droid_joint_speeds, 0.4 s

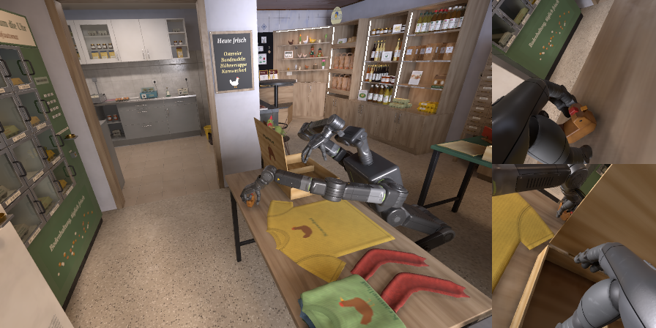R joints 148 17 -64 103 -86 115 -93, 437 -16 1013, -1 0 -100, 100 0 -1, 96, tips 15 -12 123, 21 106 124, 4 106 125, -13 107 122, -28 104 102. L joints 128 4 -97 33 102 -60 0, 805 39 825, 2 0 -100, -88 48 -2, 48, tips 15 -15 124, 24 -78 125, 7 -78 125, -10 -40 66, -21 -39 59. Torso joints 55. Base. Camera 916 1099 1543, -8 -91 -42, -99 11 -6

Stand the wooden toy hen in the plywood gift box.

[0.00, 0.00, 0.00, 0.00, 0.00, 0.00, 0.00, 0.00, 0.000, 0.000, 0.000, 0.000, 0.000, 0.000, 0.000, 0.000, 0.000, 0.000, 0.000, 0.000, 0.000, 0.000, 0.000, 0.00, 0.00, 0.00, 0.00, 0.00, 0.00, 0.00, 0.63, 0.000, -0.012, 0.000, 0.000, 0.017, 0.000, 0.000, 0.018, 0.000, 0.000, 0.000, 0.000, 0.000, 0.000, 0.000, 0.000, 0.000, 0.000, 0.000]
